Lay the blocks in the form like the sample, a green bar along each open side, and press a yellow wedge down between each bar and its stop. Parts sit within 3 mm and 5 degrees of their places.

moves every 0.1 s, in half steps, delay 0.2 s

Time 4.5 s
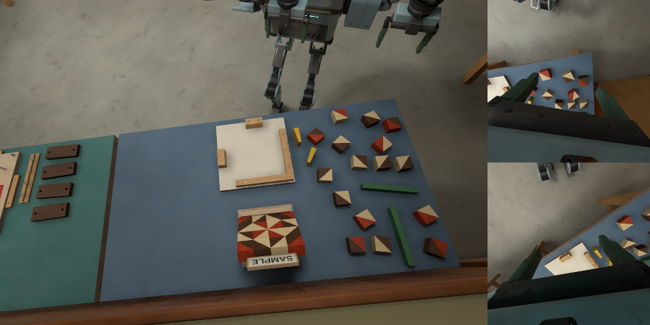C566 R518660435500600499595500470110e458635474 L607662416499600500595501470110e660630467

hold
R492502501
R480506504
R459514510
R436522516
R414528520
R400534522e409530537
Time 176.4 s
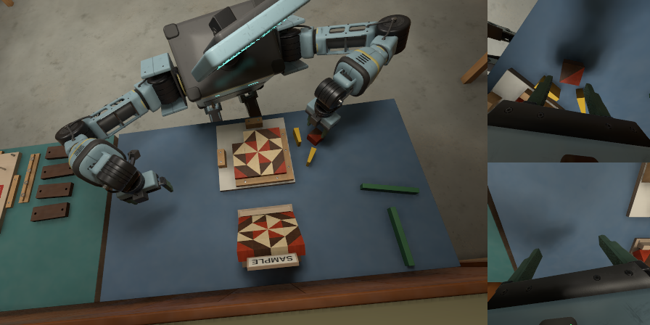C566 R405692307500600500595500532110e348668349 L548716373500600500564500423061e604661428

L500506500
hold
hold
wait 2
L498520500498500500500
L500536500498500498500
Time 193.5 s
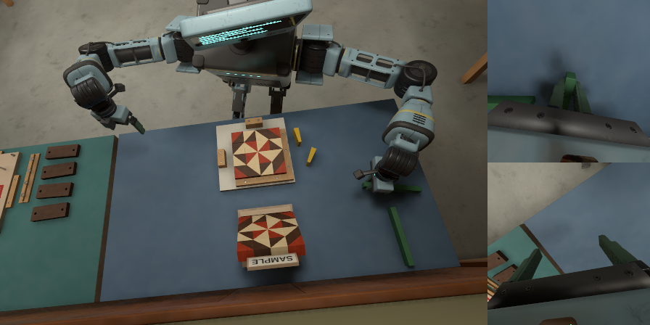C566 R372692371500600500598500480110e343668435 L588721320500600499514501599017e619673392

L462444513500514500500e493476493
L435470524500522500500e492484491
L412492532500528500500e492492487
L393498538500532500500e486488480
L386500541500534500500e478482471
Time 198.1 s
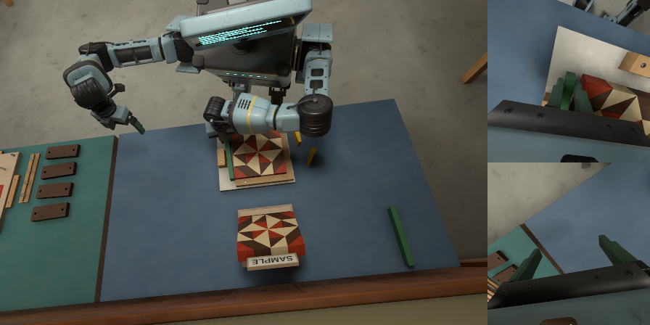C566 R372692371500600500598500480110e343668435 L459723372501600501599499514021e534656353

L488480490496512499500
L473490476e477492506
L461500464
L468516471498500500500
L483530483
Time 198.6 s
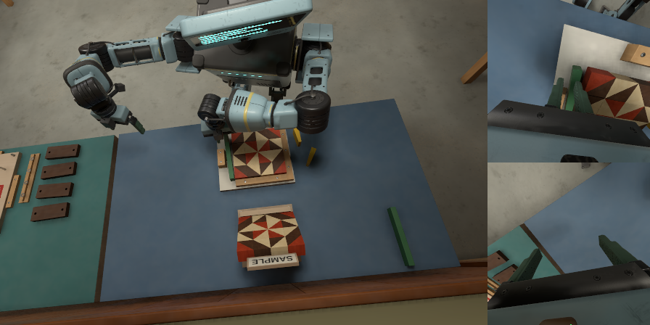C566 R372692371500600500598500480110e343667435 L453719368501600500600499508021e529655355

L497532492
L504528499
L514516501
L521504502
L521500502
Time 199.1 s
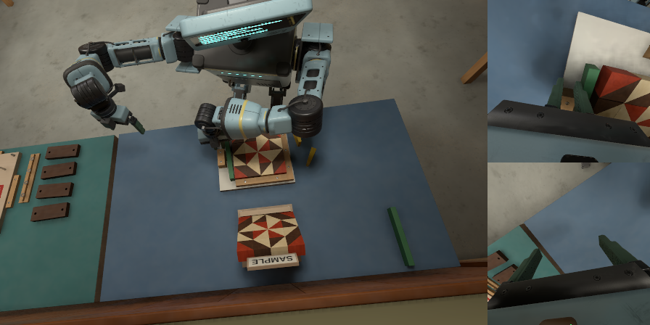C566 R372692371500600500598500480110e343668435 L452726366501600499600499508021e528659354

L514500501
hold
hold
hold
L498498500
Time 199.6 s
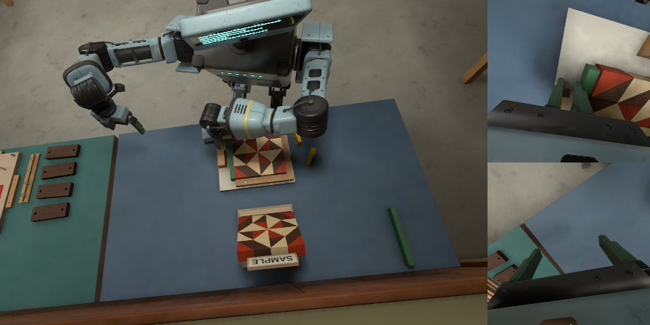C566 R372692371500600500598500480110e343668435 L455726366501600499600499508020e531658353

L494492499
L494476499
L498462500
L502452500
L509450496e514472508
L530468486e533480502
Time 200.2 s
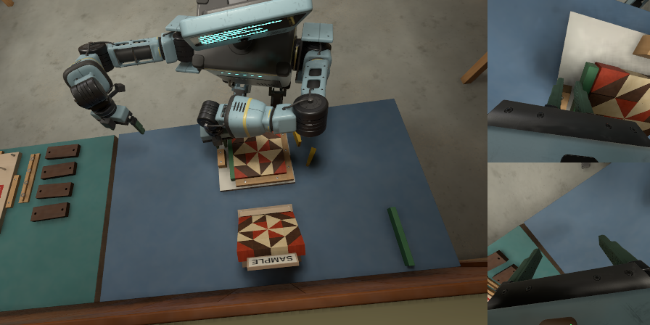C566 R372692371500600500598500480110e343668435 L454720366501600499600499508021e531655354

L553488476500500500509e556492496
L583498462e586502492
L605502454e607506497
L617502450502500500500e616514503
L619500450e620516512
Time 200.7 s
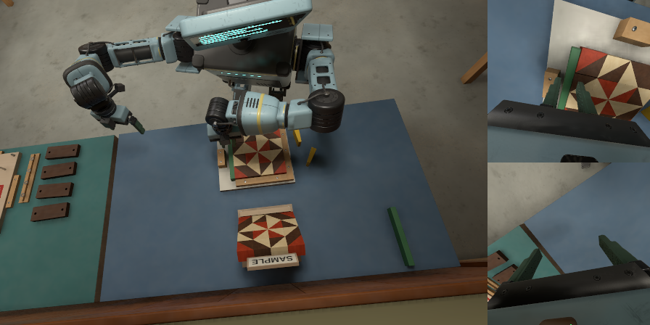C566 R372692371500600500598500480110e343667435 L468714359501600498600499508030e549653353

L619500450e616516521
L618500448500500500500e611516530
L618500448e604520536
L620500447e597522541
L620502447e585522543
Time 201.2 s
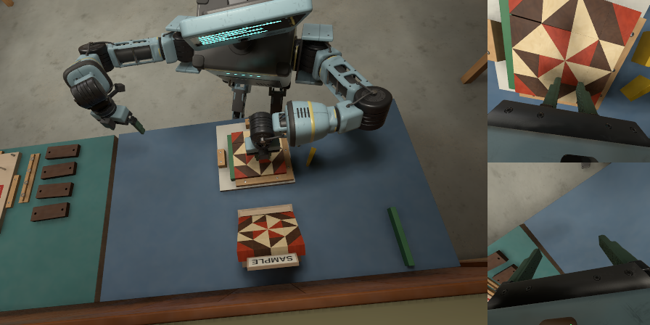C566 R372692371500600500598500480110e343668435 L501714344500600499600500508030e581658360

L620502445e577524545
L618500446e570522546
L618500448500500500500e557520542
L620500447e550520542
L620500445498500500500e541518537
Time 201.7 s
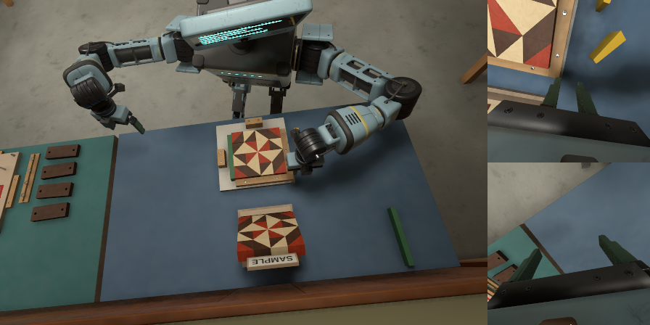C566 R372692371500600500598500480110e343668435 L534714329500600500600500508030e601664371

L620502445e532516531
L620500445e522512522
L620500445e515508517
L620500445e505504505
L620500445e497500496
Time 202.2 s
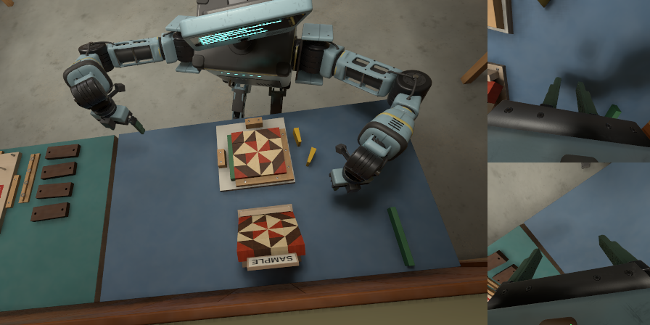C566 R372692371500600500598500480110e343668435 L566714313500600500600500508030e609668379

L616498446
L607500450
L592506457
L564514470
L539522481
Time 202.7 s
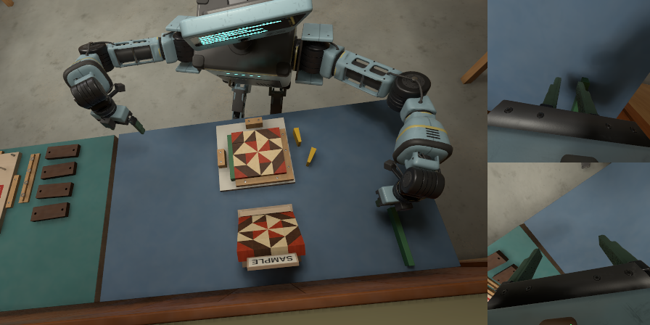C566 R372692371500600500598500480110e343668435 L597714299499600501600501508030e606669375

L516522489
L503516493498500498500
L498508498
L498504500
hold
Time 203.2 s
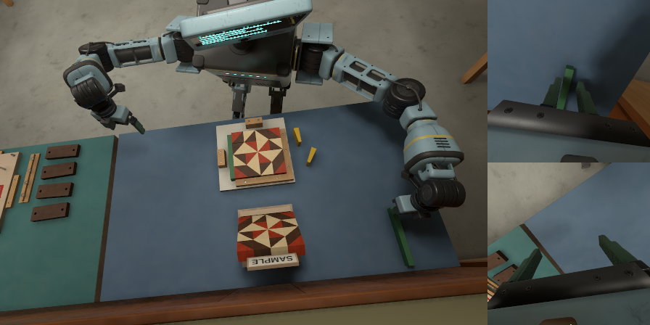C566 R372692371500600500598500480110e343668435 L605719295500600500600500508030e605671373

hold
hold
L500518500
L498536500
L498544500502500500500
L498538500
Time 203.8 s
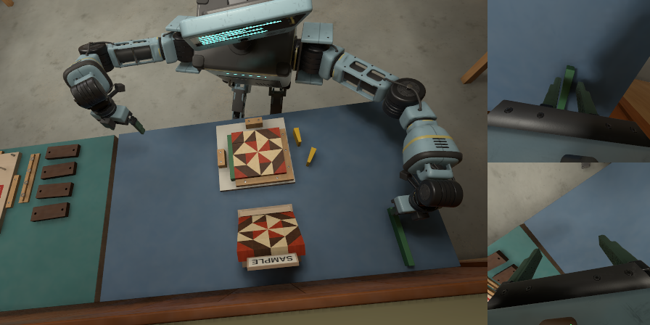C566 R372692371500600500598500480110e343668435 L604722295500600500600500508030e605673374

L500524500e502502500
L500508500500498500470
hold
L500500500500500500500
hold
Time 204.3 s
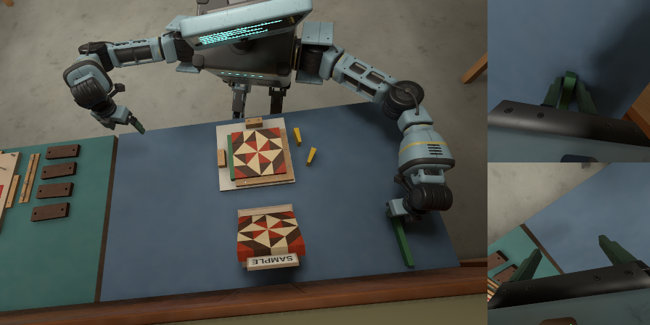C566 R372692371500600500598500480110e343667435 L604729295500600500600500509018e605674373

L500498500
L500484500
L500462500
L498436500
L496422501500504500500
